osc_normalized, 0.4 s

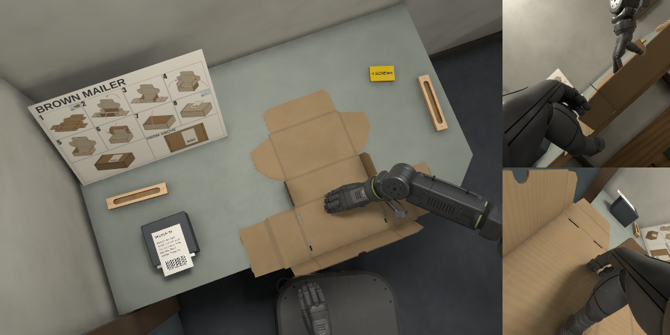R 419 29 763, 0 3 -100, -18 98 3, 81, tips 12 -11 103, 18 89 104, 5 91 105, -11 90 102, -24 88 86. L 191 147 811, 55 7 -83, -83 -11 -55, 43, tips 13 -11 104, 18 -67 105, 4 -67 105, -10 -68 102, -23 -70 92. Base. Camera 295 308 2092, 18 -2 -98, -8 -100 1

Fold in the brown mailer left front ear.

[0.000, 0.000, 0.000, 0.000, 0.000, 0.000, -0.83, -0.003, 0.008, 0.003, 0.000, 0.000, 0.000, -0.005, -0.006, 0.004, 0.000, 0.000, 0.000, 0.000, 0.000, 0.000, 0.023, 0.018, -0.070, 0.000, 0.000, 0.000, -0.08, 0.000, 0.000, 0.000, 0.000, 0.000, 0.000, 0.000, 0.000, 0.000, 0.000, 0.000, 0.000, 0.000, 0.000, 0.000, 0.000, 0.000, 0.000]
